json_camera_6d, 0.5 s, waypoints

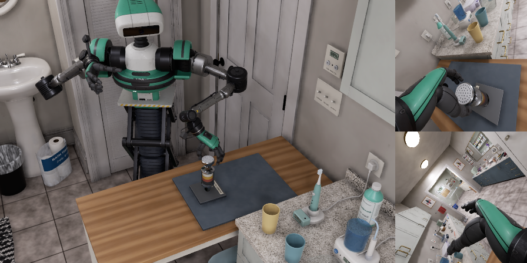R -332 -206 1634, 87 28 -41, -49 53 -69, 96, tips 15 -12 123, 21 106 124, 4 106 125, -13 107 122, -28 104 102. L 51 122 1895, -1 81 59, -95 -20 26, 66, tips 14 -6 124, 24 -88 125, 6 -87 125, -10 -40 66, -21 -39 59. Base. Camera 1390, -1 -82 -57
{"right": {"position": [-0.332, -0.206, 1.634], "rotation": [-0.025, -0.803, -0.596, -0.491, 0.529, -0.692], "gripper": 0.096, "thumb": [0.015, -0.012, 0.123], "index": [0.021, 0.106, 0.124], "middle": [0.004, 0.106, 0.125], "ring": [-0.013, 0.107, 0.122], "little": [-0.028, 0.104, 0.102]}, "left": {"position": [0.051, 0.122, 1.895], "rotation": [-0.326, 0.552, -0.767, -0.945, -0.202, 0.257], "gripper": 0.066, "thumb": [0.014, -0.006, 0.124], "index": [0.024, -0.088, 0.125], "middle": [0.006, -0.087, 0.125], "ring": [-0.010, -0.040, 0.066], "little": [-0.021, -0.039, 0.059]}, "base": [0.000, 0.000, 0.000]}

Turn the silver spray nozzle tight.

{"right": {"position": [-0.332, -0.206, 1.634], "rotation": [-0.025, -0.803, -0.596, -0.490, 0.529, -0.693], "gripper": 0.096, "thumb": [0.015, -0.012, 0.123], "index": [0.021, 0.106, 0.124], "middle": [0.004, 0.106, 0.125], "ring": [-0.013, 0.107, 0.122], "little": [-0.028, 0.104, 0.102]}, "left": {"position": [0.050, 0.121, 1.896], "rotation": [0.406, 0.545, -0.733, -0.914, 0.237, -0.330], "gripper": 0.066, "thumb": [0.015, -0.007, 0.124], "index": [0.024, -0.087, 0.125], "middle": [0.006, -0.087, 0.125], "ring": [-0.010, -0.040, 0.066], "little": [-0.021, -0.039, 0.059]}, "base": [0.000, 0.000, 0.000]}
